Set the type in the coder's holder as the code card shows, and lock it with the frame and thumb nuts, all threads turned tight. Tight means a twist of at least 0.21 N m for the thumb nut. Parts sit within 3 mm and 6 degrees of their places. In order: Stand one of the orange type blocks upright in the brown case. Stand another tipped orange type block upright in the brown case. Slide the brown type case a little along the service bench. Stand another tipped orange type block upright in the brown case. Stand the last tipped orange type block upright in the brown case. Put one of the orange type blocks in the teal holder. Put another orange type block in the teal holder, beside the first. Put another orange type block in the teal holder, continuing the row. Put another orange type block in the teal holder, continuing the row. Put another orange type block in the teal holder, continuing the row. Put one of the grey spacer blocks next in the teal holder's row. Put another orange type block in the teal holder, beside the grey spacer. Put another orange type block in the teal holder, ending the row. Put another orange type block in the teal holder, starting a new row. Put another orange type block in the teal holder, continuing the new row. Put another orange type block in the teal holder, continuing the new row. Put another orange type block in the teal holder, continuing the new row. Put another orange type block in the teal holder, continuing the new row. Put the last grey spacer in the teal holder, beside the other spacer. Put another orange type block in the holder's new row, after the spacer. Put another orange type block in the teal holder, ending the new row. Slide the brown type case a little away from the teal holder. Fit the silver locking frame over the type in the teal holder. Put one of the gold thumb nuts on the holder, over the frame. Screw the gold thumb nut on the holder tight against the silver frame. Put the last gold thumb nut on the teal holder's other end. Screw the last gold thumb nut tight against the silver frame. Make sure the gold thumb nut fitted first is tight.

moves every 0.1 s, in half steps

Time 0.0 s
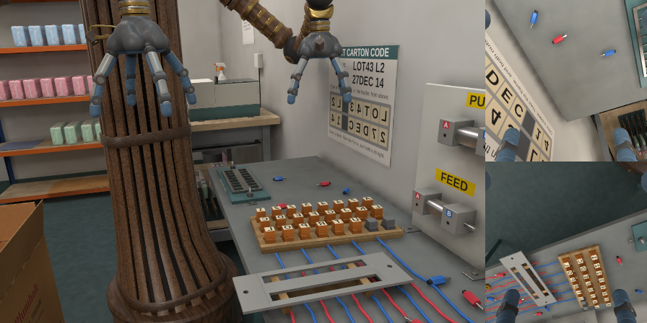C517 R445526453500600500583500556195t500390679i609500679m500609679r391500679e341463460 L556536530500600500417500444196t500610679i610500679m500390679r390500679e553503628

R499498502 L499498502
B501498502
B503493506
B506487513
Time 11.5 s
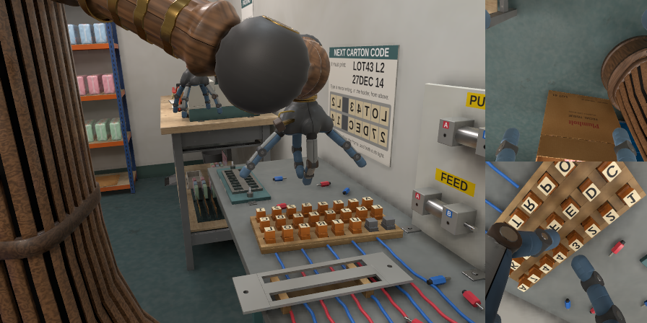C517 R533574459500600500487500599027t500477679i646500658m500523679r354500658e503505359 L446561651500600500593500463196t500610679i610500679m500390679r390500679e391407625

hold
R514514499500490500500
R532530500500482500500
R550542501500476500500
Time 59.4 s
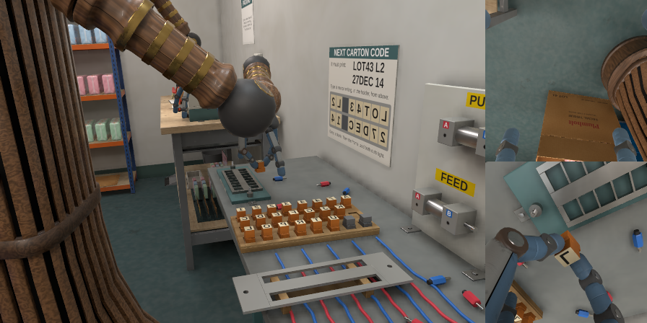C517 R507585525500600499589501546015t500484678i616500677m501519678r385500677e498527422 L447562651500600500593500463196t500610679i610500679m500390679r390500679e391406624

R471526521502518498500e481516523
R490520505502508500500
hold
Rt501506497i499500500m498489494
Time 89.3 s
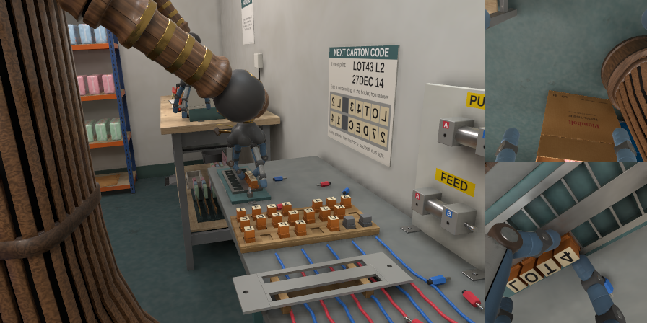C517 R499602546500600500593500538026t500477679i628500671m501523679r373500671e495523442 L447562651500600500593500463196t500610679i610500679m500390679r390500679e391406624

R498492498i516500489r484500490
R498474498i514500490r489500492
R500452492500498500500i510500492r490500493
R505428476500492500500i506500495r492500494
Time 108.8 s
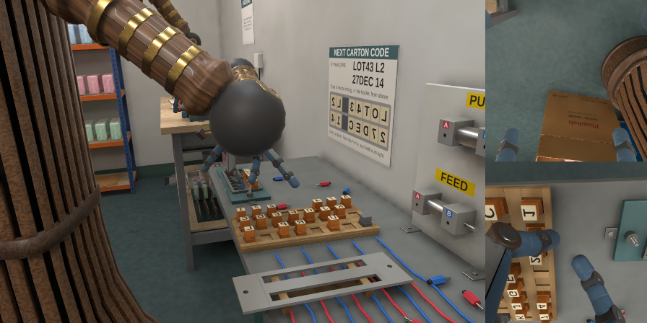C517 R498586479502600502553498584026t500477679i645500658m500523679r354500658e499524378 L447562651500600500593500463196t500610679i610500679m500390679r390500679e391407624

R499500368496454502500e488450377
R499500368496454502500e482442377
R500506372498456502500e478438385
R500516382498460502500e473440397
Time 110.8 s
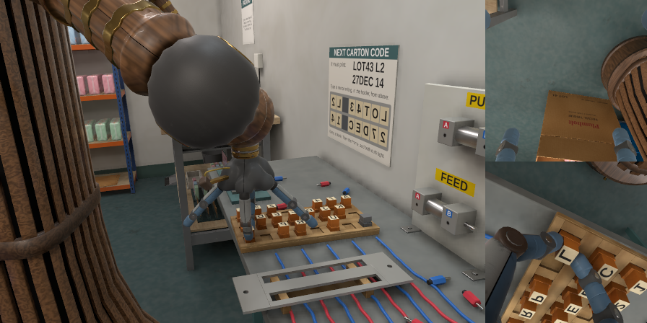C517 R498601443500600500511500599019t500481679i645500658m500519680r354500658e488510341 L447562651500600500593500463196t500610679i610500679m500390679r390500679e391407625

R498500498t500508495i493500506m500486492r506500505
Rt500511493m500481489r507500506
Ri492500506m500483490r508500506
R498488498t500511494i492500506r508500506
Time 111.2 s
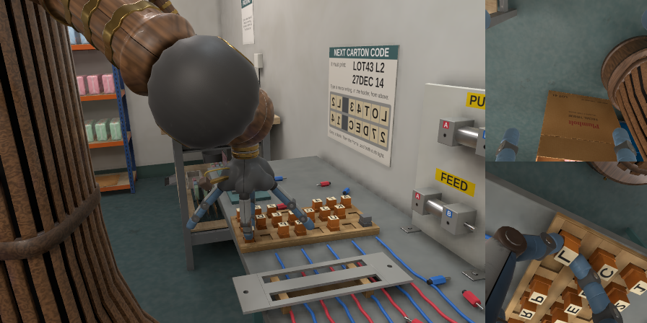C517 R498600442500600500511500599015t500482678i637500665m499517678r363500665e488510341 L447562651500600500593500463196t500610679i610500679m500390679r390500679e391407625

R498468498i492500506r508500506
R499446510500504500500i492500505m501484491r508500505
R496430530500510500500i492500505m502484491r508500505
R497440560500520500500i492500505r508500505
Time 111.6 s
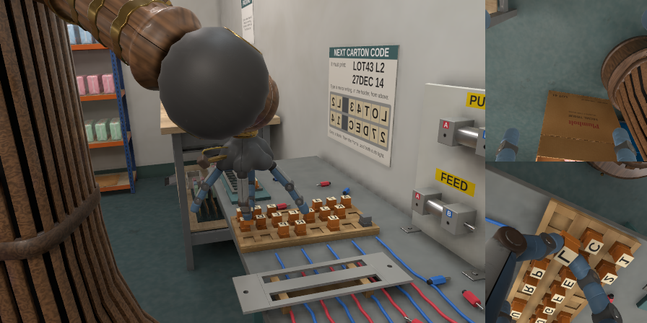C517 R498588447500600500517499599015t500483678i627500671m499517678r372500671e491508342 L447562651500600500593500463196t500610679i610500679m500390679r390500679e391407625

R495466596500532500500i492500505r508500505e539540594
R496488620500540500500i493500504r507500504e538556622
R494498628500542500500e527558632
R494500626500542500500e519552631
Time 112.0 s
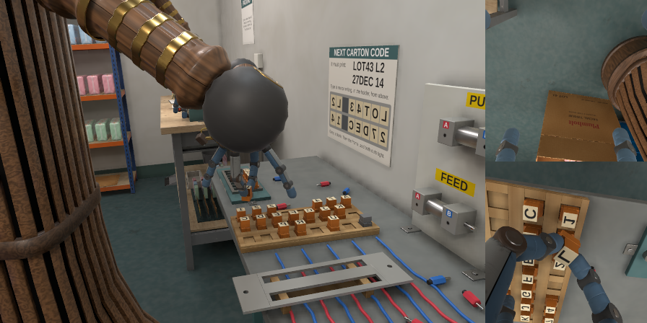C517 R497586474499600500546501589015t500483678i620500676m499517678r380500675e498519366 L447562652500600500593500463196t500610679i610500679m500390679r390500679e391407625

R494498624500542498500i498500500m503484491r502500501e513544631
R494498624502542498500e507536631
R494498624502542498500i498500501r502500501e504526628
R494498626502542498500i497500501m502484491e500516628
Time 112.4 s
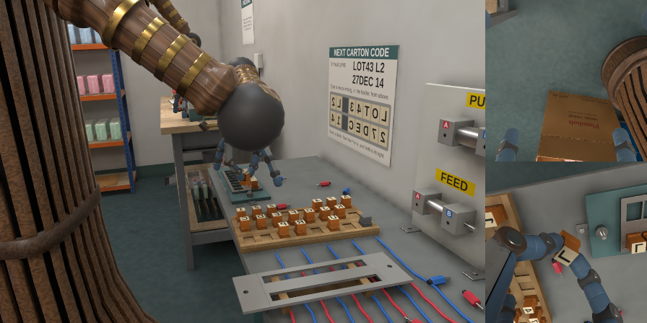C517 R497585501499600499572502570015t500482678i618500676m500517678r381500676e500526395 L447562651500600500593500463196t500610679i610500679m500390679r390500679e391407624

R496498626502542496500e496508626
R496498626502542496500e494500624
R496498626504542496500e492492622
R496496624504542496500e488482622
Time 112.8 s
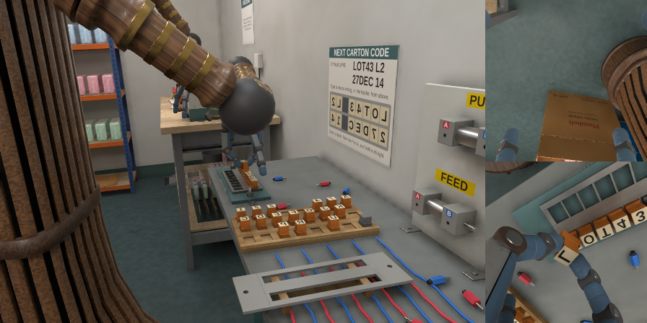C517 R496585529499600498590501543015t500482678i615500677m500517678r382500676e499526423 L447562651500600500593500463196t500610679i610500679m500390679r390500679e391407624

R496496624504542498500e482476621
R496496626504540498500e476470621
R496498626504540496500e470464623
R497510608504536496500e467468604
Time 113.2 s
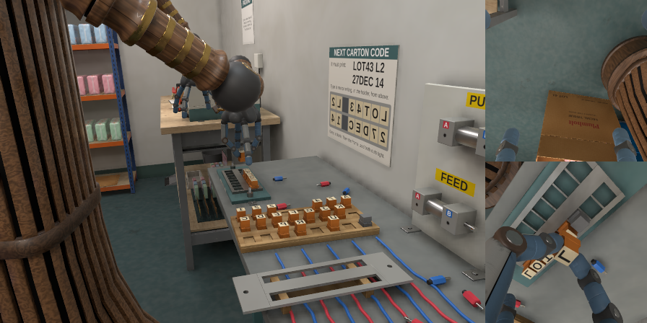C517 R495585557499600498599501513015t500482678i615500677m500517678r382500676e494519451 L447562651500600500593500463196t500610679i610500679m500390679r390500679e391406624

R496536574504526496500e466484572
R500550540504514496500e472498541
R501548514e479508517
R502534500e490508503
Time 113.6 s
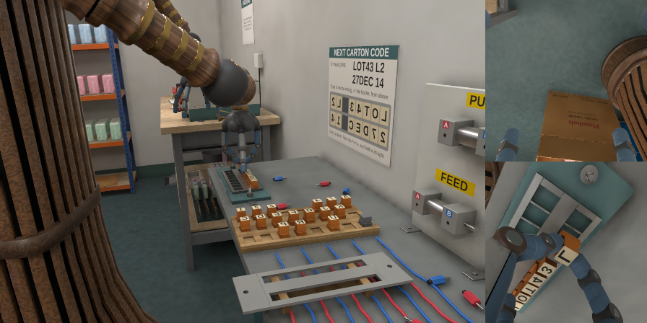C517 R495596565500600498600500503015t500482678i615500677m500517678r382500676e488518462 L447562651500600500593500463196t500610679i610500679m500390679r390500679e391406624

R500516496504500498500
R500502498
hold
hold
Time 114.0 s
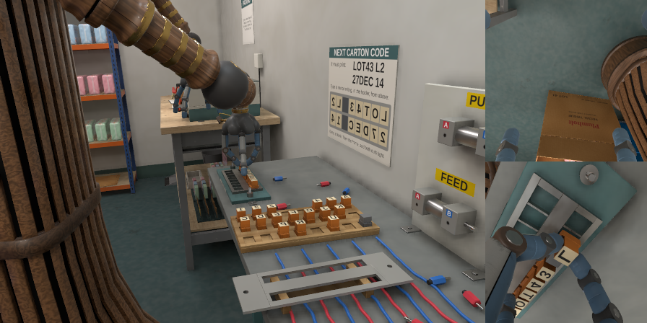C517 R495597565500600500600500503015t500482678i615500677m500517678r382500676e487519461 L447562651500600500593500463196t500610679i610500679m500390679r390500679e391406624

hold
hold
R500500496
R500506496
R500510496
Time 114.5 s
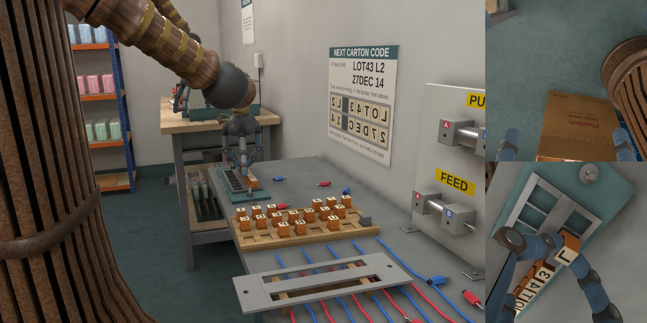C517 R495598565500600500600500503015t500482678i615500677m500517678r382500676e487519461 L447562651500600500593500463196t500610679i610500679m500390679r390500679e391406624

R498508496
R498508496
R498510496
R498510498
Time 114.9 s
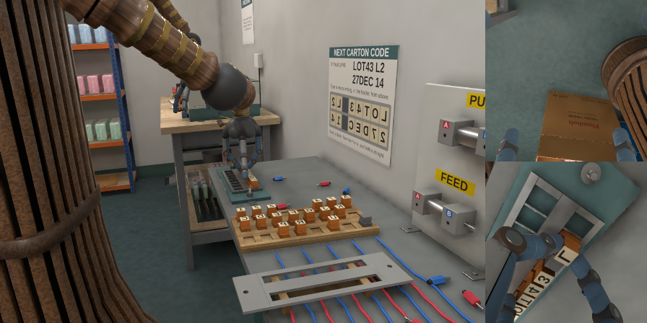C517 R496600565500600500600500503015t500482678i615500677m500517678r382500676e487520461 L447562651500600500593500463196t500610679i610500679m500390679r390500679e391406624

R498508498
R498508498
R498506498
hold
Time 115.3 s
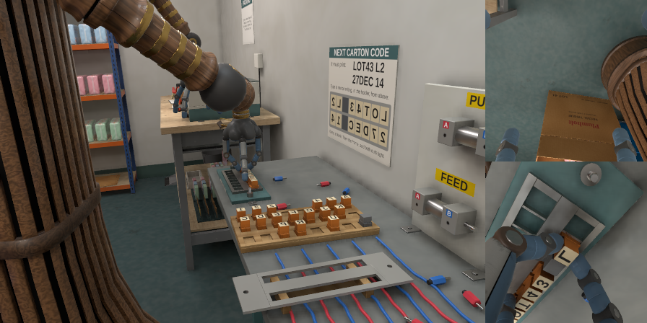C517 R496602565500600500600500503015t500483678i615500677m500517678r382500676e486520461 L446562651500600500593500463196t500610679i610500679m500390679r390500679e391406624

hold
R498498498
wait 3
Rt499511494m503484492r501500500
R498498498
hold
Rt499511494m503484491r502500500
Rt499509495m502488493r501500500
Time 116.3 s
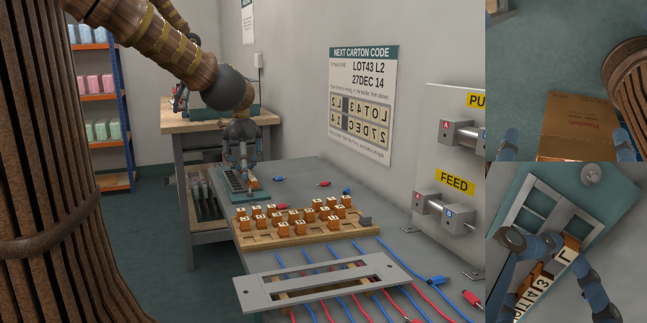C517 R496601565500600500600500503016t500482678i615500677m500518679r384500677e486520461 L447562651500600500593500463196t500610679i610500679m500390679r390500679e391406624

Rt500503499m501496498
Rt500499500m500501500r499500500
Rt500499500m500501500
Rt500498500m500502500r499500500
Rt500498500m500502500
Rt500497500m500503500
Ri504500498m500503500r497500498
Rt500500499
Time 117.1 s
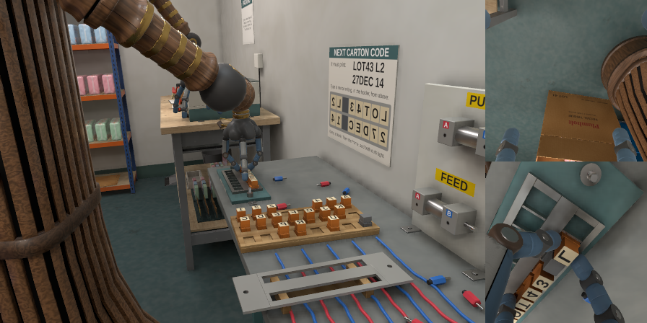C517 R496601565500600500600500503024t500478678i616500677m500522679r382500676e486520461 L447562651500600500593500463196t500610679i610500679m500390679r390500679e391406624

Rt500500499i511500495r490500495
R498494498t500499500i519500490r483500490
R498478496t500499501i520500488r481500488
R498458492500498500500t500499501i515500489r484500489
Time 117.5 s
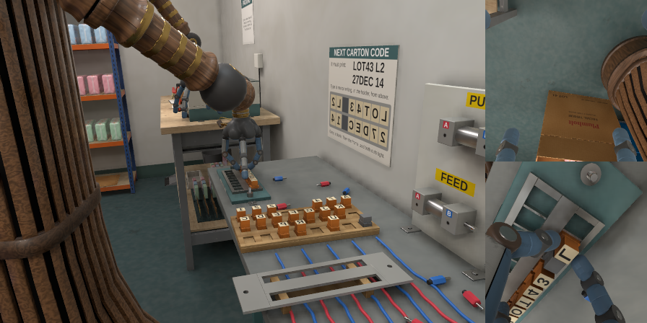C517 R496600565500600500600500503026t500477678i634500667m500523679r366500667e487520461 L447562651500600500593500463196t500610679i610500679m500390679r390500679e391406624

R499434474500490500500i510500492r489500492
R503422450500480500500i507500494r494500495
R506446414500464500500e542504426
R508480384498450502500i502500498r498500498e541516400
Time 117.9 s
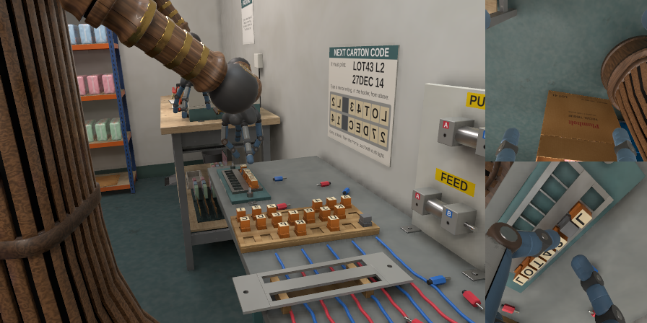C517 R496586554501600501598499519026t500477679i645500659m500523679r356500660e494521449 L447562651500600500593500463196t500610679i610500679m500390679r390500679e391406624

R509496370498446502500e532522389
R511500370496444502500e526518387
R509500370496444502500r497500497e522510389
R509502370496444502500e518504387
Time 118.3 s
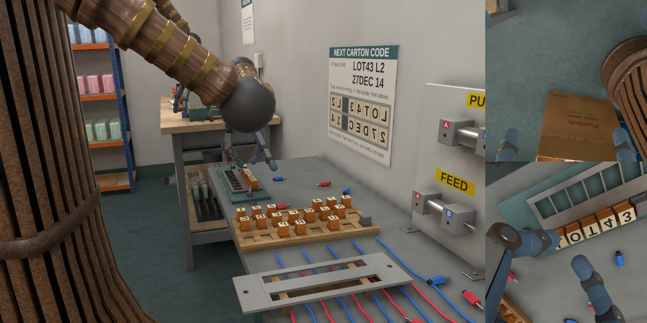C517 R499586526501600502581498558026t500477679i645500658m500523679r357500660e500526421 L447562651500600500593500463196t500610679i610500679m500390679r390500679e391407624

R511500370496444502500e516496385
R511500368496444502500e514486385
R509500366496444502500r496500496e512478380
R511500364496444502500e508468378
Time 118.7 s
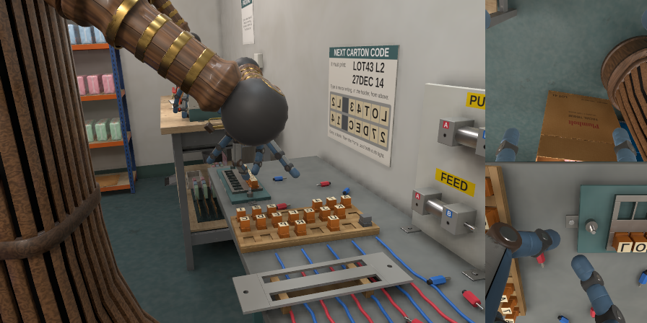C517 R501586498501600502550498587026t500477679i645500658m500523679r357500660e502524393 L447562651500600500593500463196t500610679i610500679m500390679r390500679e390407624

R511506368496444502500e502462382
R508514376496448502500e496460388
R505528408498462502500
R502538452498480502500
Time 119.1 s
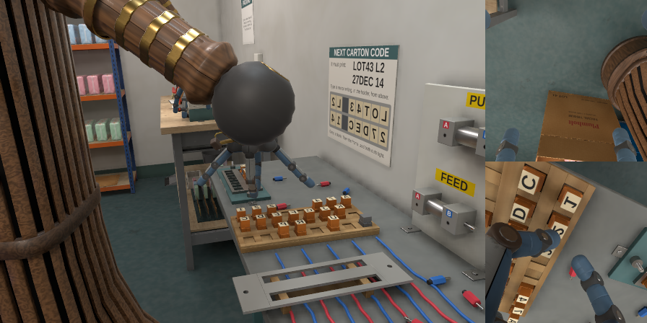C517 R503589473501600501515498599026t500477679i646500658m500523679r357500660e500517368 L447562651500600500593500463196t500610679i610500679m500390679r390500679e390407624

R501532484
R500514496498498500500
hold
hold
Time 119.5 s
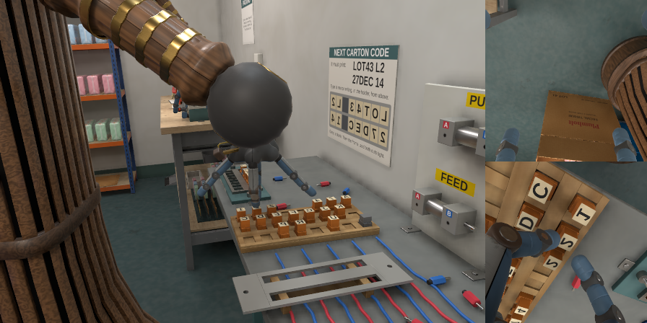C517 R504593471500600500511500599026t500477679i646500658m500523679r357500660e499517367 L447562652500600500593500463196t500610679i610500679m500390679r390500679e390407625

R496502496
R498514498
R498526500
R498532500500502500500
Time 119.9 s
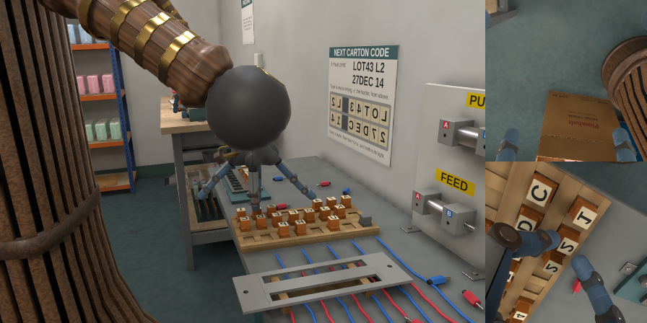C517 R503596471500600500511500599026t500477679i646500658m500523679r357500660e499519367 L447562651500600500593500463196t500610679i610500679m500390679r390500679e391407624

R498530498t500502500m500497500r497500498
R498516498500500500500t500505500m500495500
Rm500495500
Rt500505500m500494500
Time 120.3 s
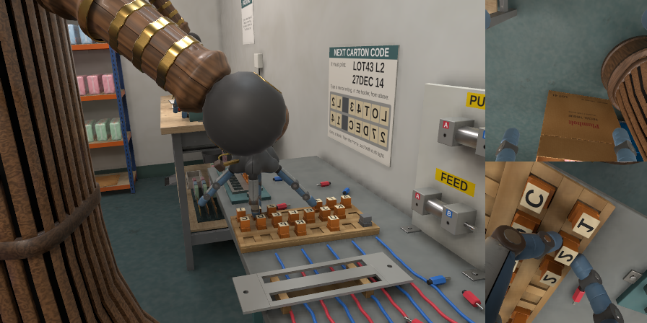C517 R503601471500600500512500599019t500481679i646500658m500520679r355500658e498520368 L447562651500600500593500463196t500610679i610500679m500390679r390500679e391407624

Rt500502499m500496498
Rt500506496i496500503m500490494r504500503
Rt500510494i492500506m500484490r508500506
Rt500512493i492500506m500483490r508500506
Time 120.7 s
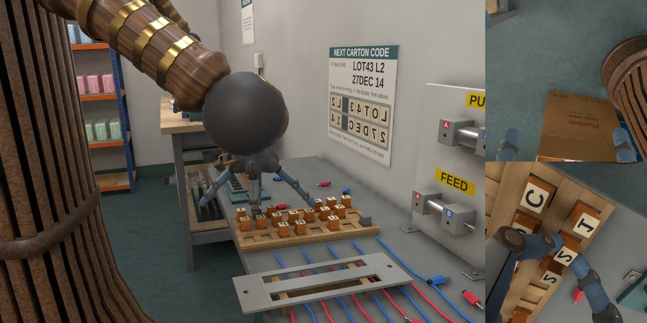C517 R503601471500600500512500599016t500482678i642500661m499517678r358500661e498520368 L447562651500600500593500463196t500610679i610500679m500390679r390500679e391407624

R498496498i492500506r508500506
R498478498i492500506m501484491r508500506
R498454502500502500500i492500505r508500505
R497436524500510500500i492500505r508500505e523486527
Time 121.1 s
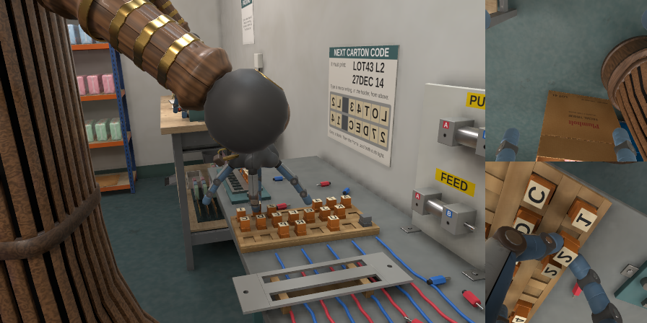C517 R503596472500600500512500599015t500482678i632500668m499517678r368500668e499519368 L447562651500600500593500463196t500610679i610500679m500390679r390500679e391407624

R493430550500522500500i492500505r508500505e527494555
R490452588498536500500i492500504m502484491r507500504e519516593
R486480617500546500500i492500504r507500504e510532625
R483496629500552500500i493500504r507500504e503534636
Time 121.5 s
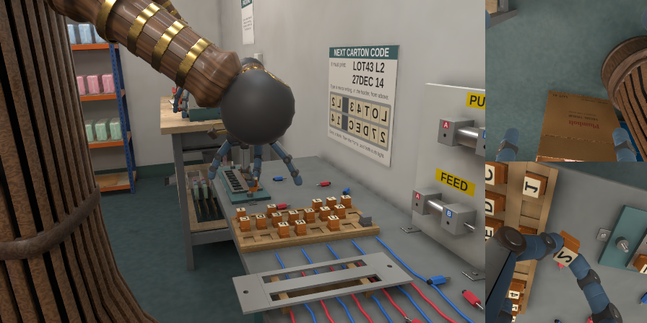C517 R502585490500600500537500593015t500482678i622500673m499517678r377500673e503521386 L447562651500600500593500463196t500610679i610500679m500390679r390500679e391407625

R483500629500554500500e497526636
R483498629502554498500i496500503r506500503e491516634
R483498629502554496500e485508633
R483498629502554498500e483500631
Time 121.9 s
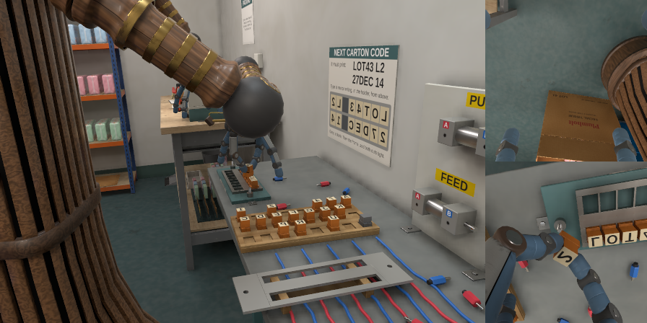C517 R499585519499600499571502570015t500482678i617500677m499517678r383500676e501525416 L447562651500600500593500463196t500610679i610500679m500390679r390500679e391407624

R483498631502554498500e479490629
R485498631502554496500e474482629
R485498631504554496500e468476627
R485498629504554496500e464468626
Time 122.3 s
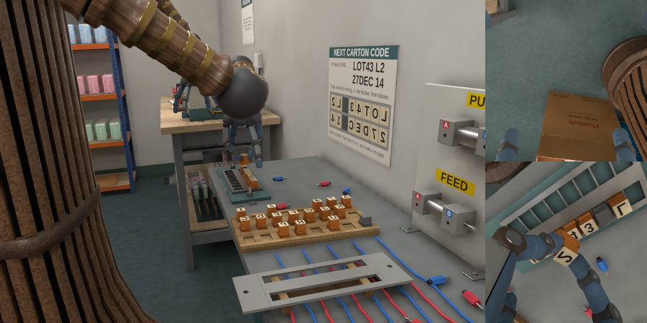C517 R496585548499600498594502535015t500482678i616500677m499517678r384500677e496521445 L447562651500600500593500463196t500610679i610500679m500390679r390500679e391406624

R486500623504550496500e458462622
R487522599504540498500e455472598
R491546566504528498500e457488568
R496552530504514496500e468502534
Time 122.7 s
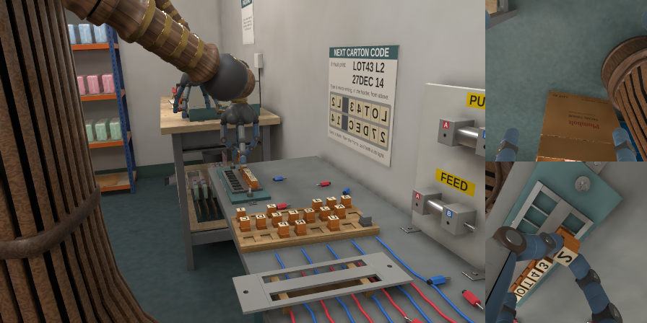C517 R494590570499600498600502504015t500482678i616500677m499517678r384500677e486515467 L446562652500600500593500463196t500610679i610500679m500390679r390500679e391406624

R500544508e481508513
R500528498504500498500e490508503
R498510496e496502502
hold
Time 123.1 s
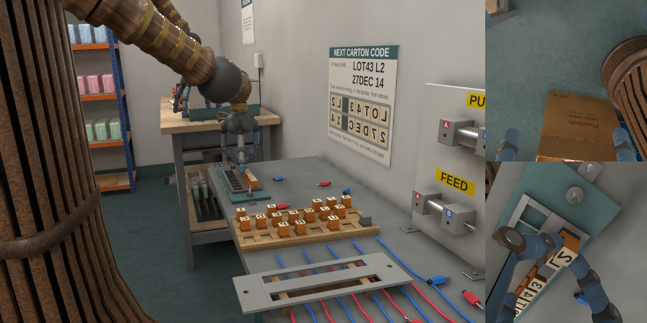C517 R494597571499600500600501503015t500482678i616500677m499517678r384500677e484516468 L447562651500600500593500463196t500610679i610500679m500390679r390500679e391406624

R498500498i500500499m503484491
hold
hold
hold
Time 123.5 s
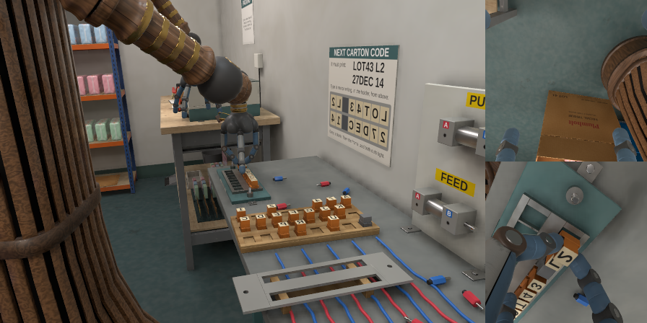C517 R494597572500600500600500503015t500482678i616500677m500517678r384500677e484517468 L446562651500600500593500463196t500610679i610500679m500390679r390500679e391406624

R498502498
R498508498
R498510496
R498508496
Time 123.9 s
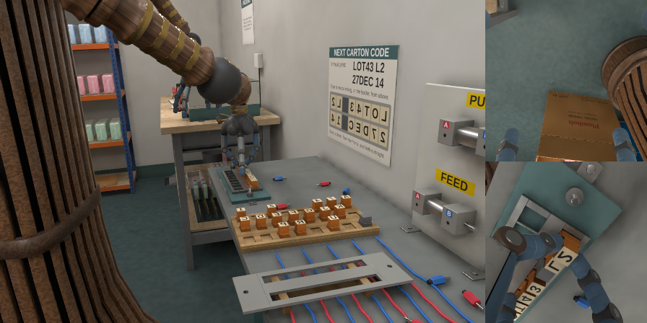C517 R494599572500600500600500503015t500482678i616500677m500517678r384500677e484517468 L447562651500600500593500463196t500610679i610500679m500390679r390500679e391406624

R498508496
R498510498
R498510498
R498508498
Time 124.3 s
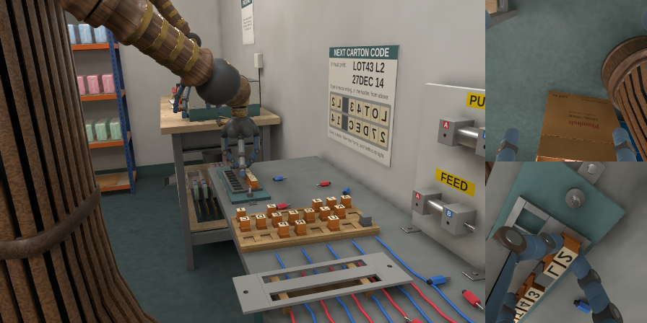C517 R494601571500600500600500503015t500482678i616500676m500517678r384500677e483518468 L447562651500600500593500463196t500610679i610500679m500390679r390500679e391406624

R498504498
hold
R498502496500498500500
hold
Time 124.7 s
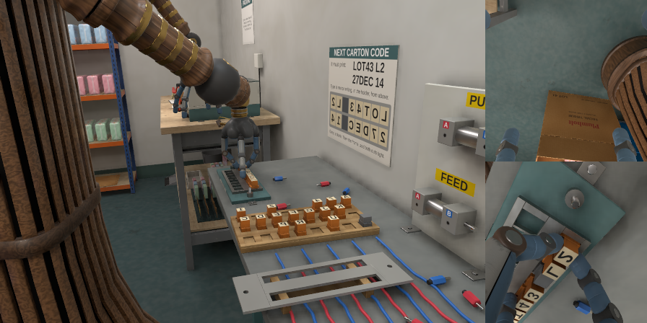C517 R494601572500600500600500503015t500483678i616500676m500517678r384500677e483517468 L447562651500600500593500463196t500610679i610500679m500390679r390500679e391406624

hold
R498498498
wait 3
Rt499510495m502486492
Rt500504498m501493497
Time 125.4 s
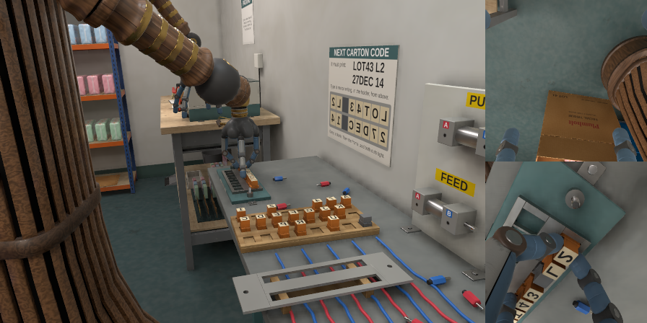C517 R494601572500600500600500504015t500482678i616500676m500517678r384500677e483517468 L447562651500600500593500463196t500610679i610500679m500390679r390500679e391406624

Rt500499500m500501500
hold
Rt500499500m500501500
Rt500498500m500502500
Rt500498500
Rm500502499
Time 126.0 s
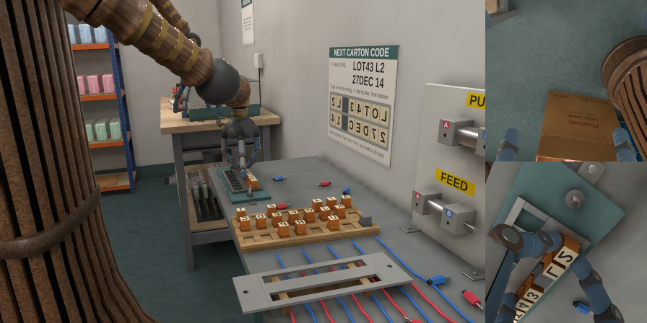C517 R494602572500600500600500504022t500479678i616500676m500520678r384500677e483517468 L447562651500600500593500463196t500610679i610500679m500390679r390500679e391406624

hold
Rm500501500
hold
R498484498
R498466496i511500494m500501500r489500494
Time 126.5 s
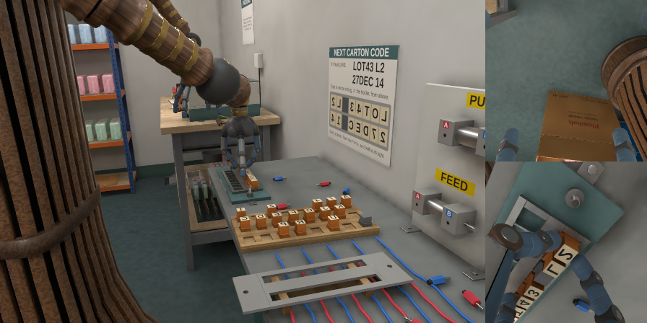C517 R494599572500600500600500504023t500479678i616500676m500522678r384500677e483517468 L447562651500600500593500463196t500610679i610500679m500390679r390500679e391406624

R499442484500496500500t500499500i520500489r480500489
R504424468500488500500r480500488
R511436434500474500500t500498501i514500491m500501501r482500488e543502442
R519468397500458500500i512500491r488500491e549518410
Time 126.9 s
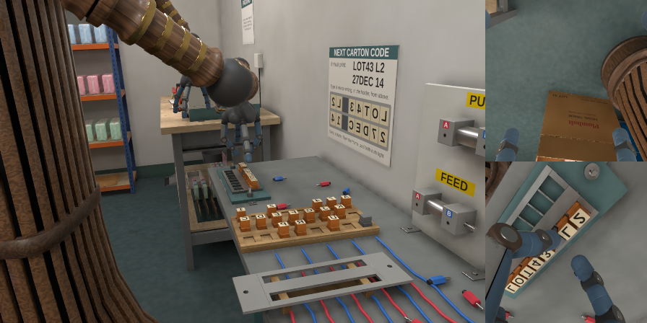C517 R496586561501600501598499518026t500477679i638500664m500523679r360500662e490518459 L447562651500600500593500463196t500610679i610500679m500390679r390500679e391406624

R522492377498450502500e541526394
R524498373498450502500i506500495r496500497e533524392
R522500373496450502500e530518391
R522500373496448502500e525512393
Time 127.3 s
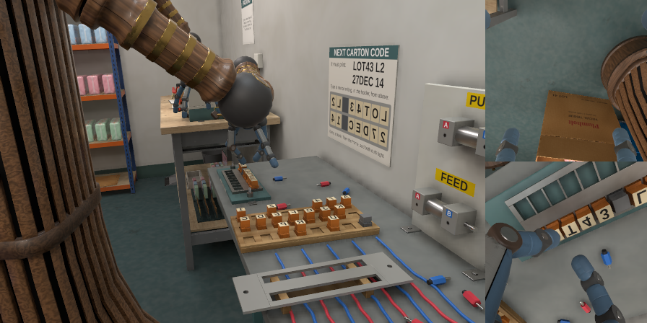C517 R501586534500600502584499554027t500477679i645500658m500523679r355500658e498524432 L447562651500600500593500463196t500610679i610500679m500390679r390500679e391406624

R522502373496448502500e522506391
R524502373496448500500r498500498e518498389
R524500373496448500500r498500498e516492389
R524500373496450502500e512486388
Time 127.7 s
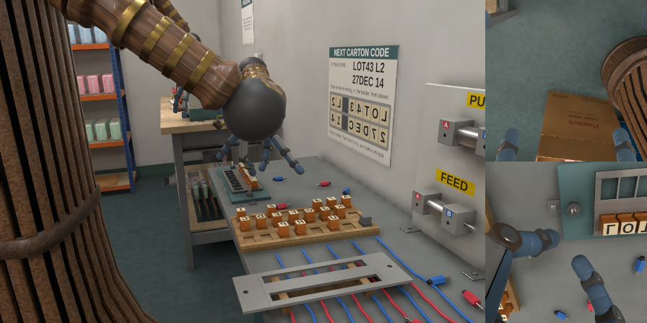C517 R507586507501600501556498583027t500477679i646500658m500523679r356500659e502525405 L447562651500600500593500463196t500610679i610500679m500390679r390500679e390407624

R525500371496450502500e508478388
R524500373496448502500r497500497e506470386
R522508381498452502500e499470394
R520518391498458502500e493472406
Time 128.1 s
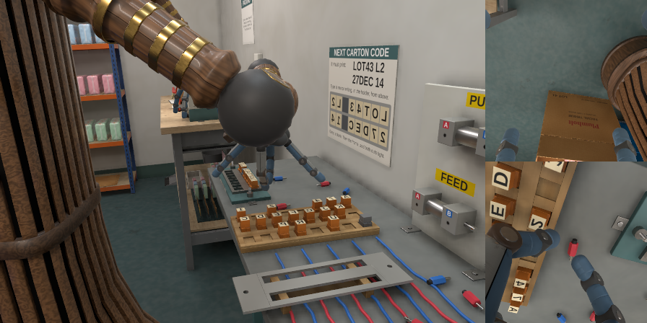C517 R512587481500600501522499597027t500477679i646500658m500523679r356500660e502520379 L447562651500600500593500463196t500610679i610500679m500390679r390500679e390407624

R514528423496470502500
R506536462498486500500
R501528488498496500500
hold
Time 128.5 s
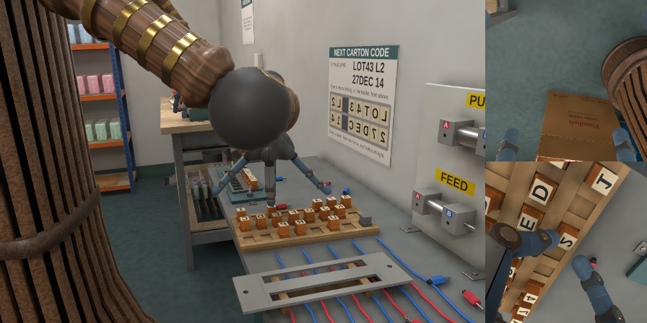C517 R514593473500600500512500599027t500477679i646500658m500523679r356500660e499519369 L447562651500600500593500463196t500610679i610500679m500390679r390500679e390407624

R498500498
hold
hold
R498510498
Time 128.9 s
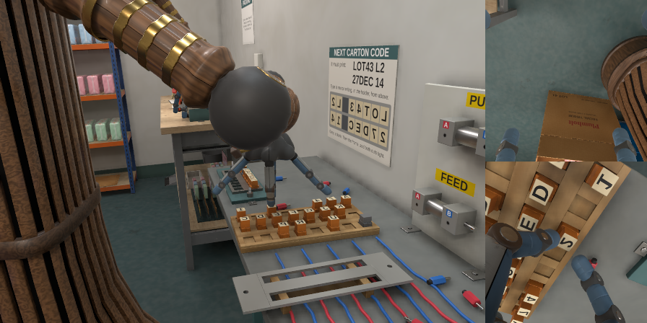C517 R514594473500600500512500599027t500477679i646500658m500523679r356500660e499519370 L447562651500600500593500463196t500610679i610500679m500390679r390500679e391407624

R498524498
R498530498500498500500
R498530498t500502500m500498500r498500498
R498520498t500506500m500494500
